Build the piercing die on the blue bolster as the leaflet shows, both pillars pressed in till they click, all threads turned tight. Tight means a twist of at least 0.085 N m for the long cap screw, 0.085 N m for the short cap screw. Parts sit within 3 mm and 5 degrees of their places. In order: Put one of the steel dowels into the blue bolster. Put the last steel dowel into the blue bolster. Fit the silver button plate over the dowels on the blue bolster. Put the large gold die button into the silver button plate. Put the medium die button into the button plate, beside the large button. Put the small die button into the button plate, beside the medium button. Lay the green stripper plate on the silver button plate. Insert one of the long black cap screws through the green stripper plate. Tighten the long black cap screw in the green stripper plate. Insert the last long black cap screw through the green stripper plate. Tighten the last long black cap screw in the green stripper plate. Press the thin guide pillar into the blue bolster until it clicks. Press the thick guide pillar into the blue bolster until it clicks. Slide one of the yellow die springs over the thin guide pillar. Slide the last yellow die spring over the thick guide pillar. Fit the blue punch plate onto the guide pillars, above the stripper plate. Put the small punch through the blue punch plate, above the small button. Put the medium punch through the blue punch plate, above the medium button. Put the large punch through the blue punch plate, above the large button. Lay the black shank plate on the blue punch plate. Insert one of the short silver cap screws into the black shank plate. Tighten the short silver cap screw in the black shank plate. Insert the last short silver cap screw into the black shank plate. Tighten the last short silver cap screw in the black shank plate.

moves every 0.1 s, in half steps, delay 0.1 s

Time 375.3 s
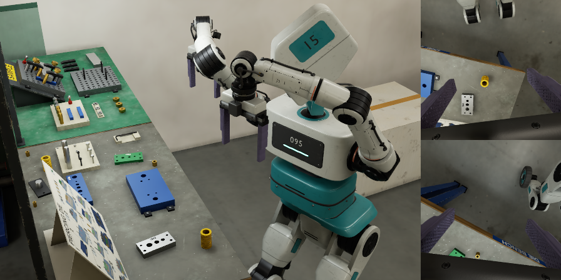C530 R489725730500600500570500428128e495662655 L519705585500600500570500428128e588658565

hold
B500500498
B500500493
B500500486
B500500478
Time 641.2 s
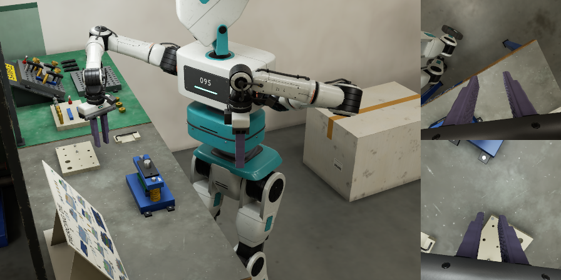C530 R391754683500600499427499432026e389680758 L516715586500600500498500400044e589666590

R417528566501530502500
R417526566499528503500
R420532567501528502500
R426540562501526502500
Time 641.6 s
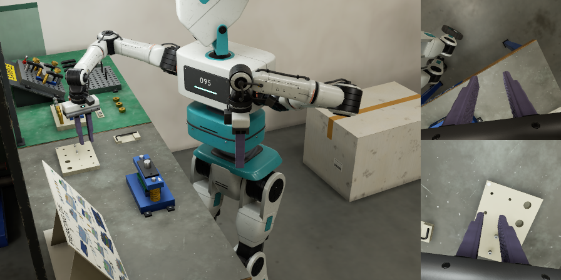C530 R373760697500600499413500450026e394688770 L516715586500600500498500400044e589666590

R447544543501518502500
R471540522501510502500
R488524508
hold
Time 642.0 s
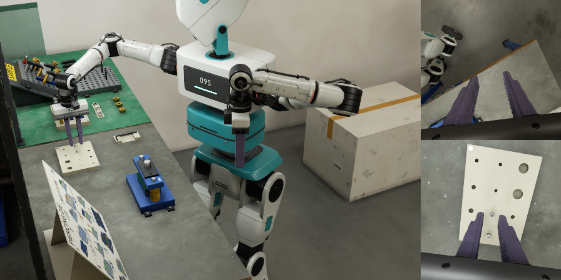C530 R362769707500600500407500463026e396691773 L516715586500600500498500400044e589666590

hold
hold
R499516498
R501530497
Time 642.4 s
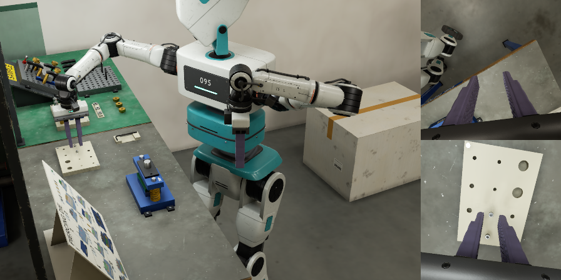C530 R361770707500600500407500463026e396691773 L516715586500600500498500400044e589666590

R502534499
R500528500
R499516498
hold
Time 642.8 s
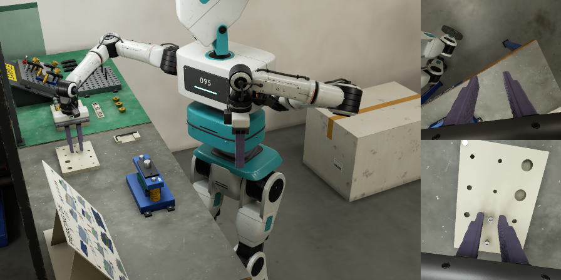C530 R361777707500600500407500463026e395691772 L516715586500600500498500400044e589666590

hold
R500500500500500500474
hold
hold
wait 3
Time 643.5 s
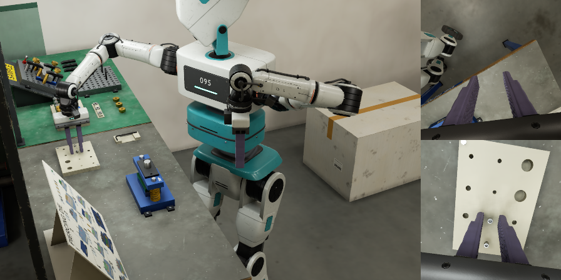C530 R361777707500600500407500463022e394691771 L516715586500600500498500400044e589666590

hold
hold
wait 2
R500486500
R500470500
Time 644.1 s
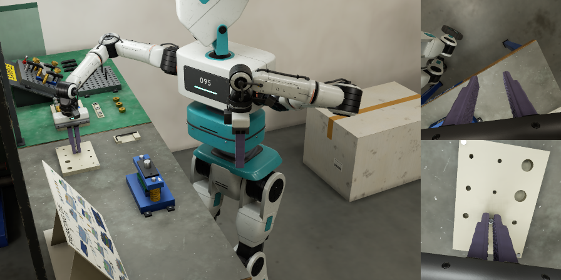C530 R361777707500600500407500463008e394691771 L516715586500600500498500400044e589666590

R502460499
R505458497500496500500
R520458487500478500500
R540460473500458500500
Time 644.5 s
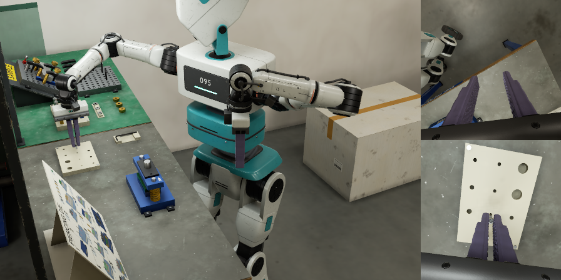C530 R362768706499600500408499460008e395691773 L516715586500600500498500400044e589666590

R555466460500442500500
R562476453500432500500
R567480450502428499500
R568480451501428497500
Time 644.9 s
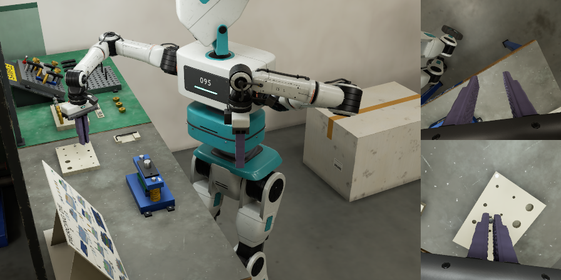C530 R374762697499600500435499424008e394690771 L517715586500600500498500400044e589666590

R568480451499428498500
R567480450499428498500
R570480450499428498500
R570480450499428498500
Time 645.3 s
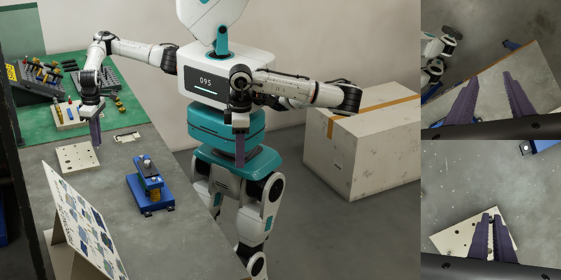C530 R389757686499600499485499401008e390686763 L516715586500600500498500400044e589666590

R568480451499428498500
R567480450500428500500
R567480450499428498500e487468434
R567480450499428498500e490468432
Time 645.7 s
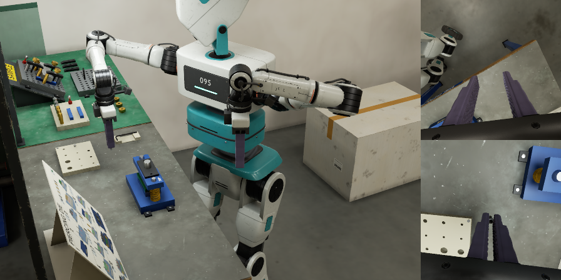C530 R404753676499600499540500408008e386681751 L516715586500600500498500400044e589666590

R568478451499428498500e493472430
R568480451499428498500e499472423
R567480450499428498500
R567480450499428498500
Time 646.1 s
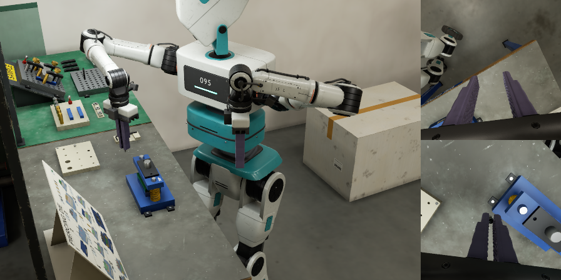C530 R419748665501600499582499443008e385674734 L516715586500600500498500400044e589666590

R567488452499430498500
R562498456499434498500
R546512469499452498500
R527522479499472498500
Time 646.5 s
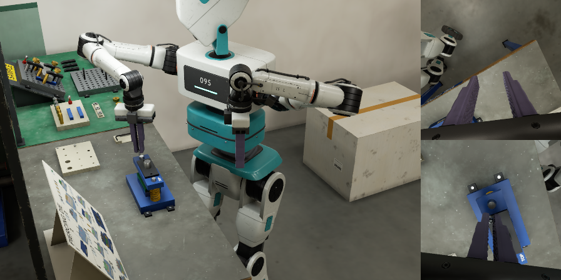C530 R433747655502600500599498490008e387671716 L517715586500600500498500400044e589666590

R510518490499488498500
hold
R501502502498500501500
R501500502
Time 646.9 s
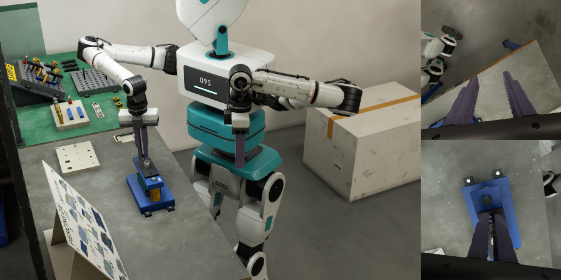C530 R435749653502600499600498498008e387673712 L516715586500600500498500400044e589666590

R500500500500500500500
hold
hold
R498502501
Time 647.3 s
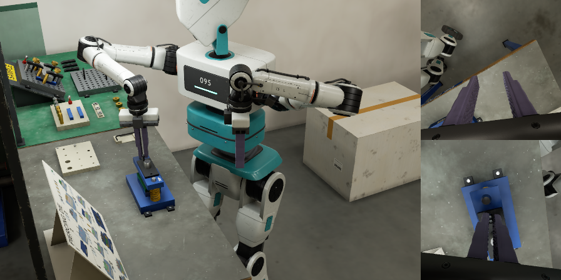C530 R435750653502600499600498499008e387673712 L516715586500600500498500400044e589666590

R499506503
R501510502
R500510500e500498500
R500506500
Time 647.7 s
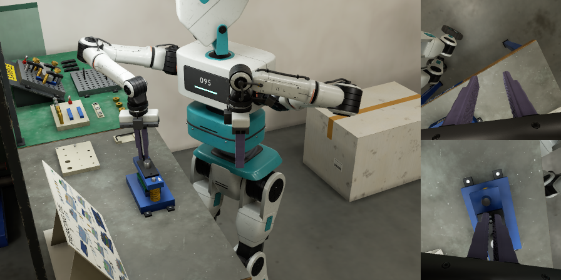C530 R436751653502600499600498498008e387674712 L516715586500600500498500400044e589666590

hold
hold
hold
R500506500
R499510498501500502500
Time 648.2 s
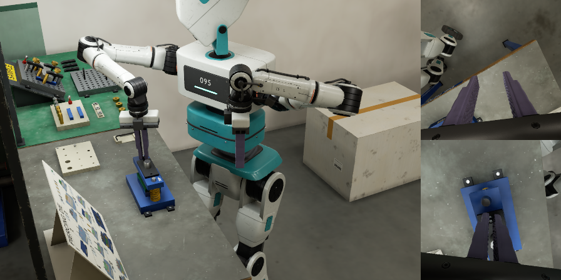C530 R435752653502600499600498499008e387673712 L516715586500600500498500400044e589666590

R497512499502500503500
R498510501
R498506501499500503500
hold
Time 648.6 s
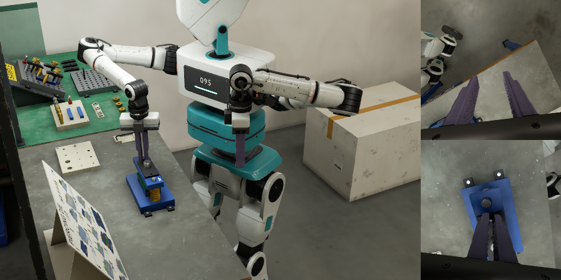C530 R435753653501600500600499498008e387674710 L517715586500600500498500400044e589666590

hold
R499504498500548500500
R499504498500596500500e503490498
R497504499500614500500
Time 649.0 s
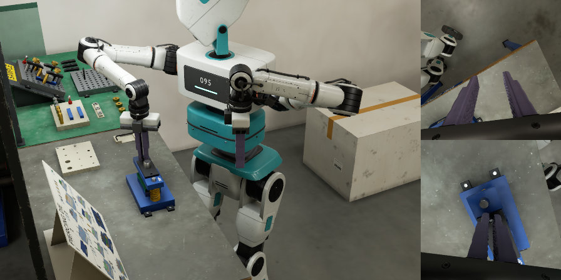C530 R435753653500600500597500475008e387674710 L517715586500600500498500400044e589666590

R497504499500616500500
R497504499500618500500e507488496
R497504499500616500500
R497504499500616500500e506484498
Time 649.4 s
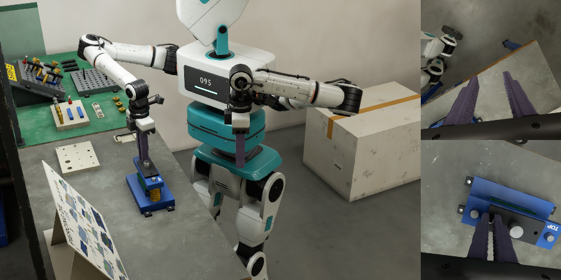C530 R435753653500600500544500410008e388671710 L517715586500600500498500400044e589666590

R498504501500618500500
R498504501500618500500
R498504501501616502500e507484496
R498504501501616502500
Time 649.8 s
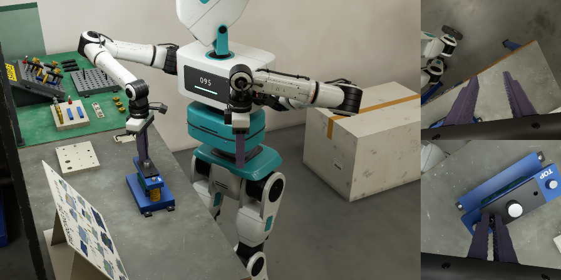C530 R435753653500600500459500409008e389668710 L517715586500600500498500400044e589666590

R498504501500616500500e507482500
R497504502500616500500
R498502501500616500500
R498502501500618500500e509480499
